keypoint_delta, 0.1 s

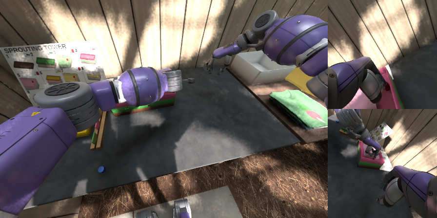R 261 312 498, 1 100 0, -92 0 39, 24, tips 15 27 124, 21 66 125, 4 67 125, -12 67 121. L 20 381 490, 1 93 37, 25 35 -90, 0, tips 21 -44 80, 17 -49 125, 6 -43 75, -10 -40 67. Base. Camera 481, 0 78 63, 100 0 0

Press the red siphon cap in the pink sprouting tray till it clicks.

R500501502496500502504500498t500500500i500500500m500501500r500500500 L499516502500502495500503496t500500500i500502499m500500500r500500500 B500500500
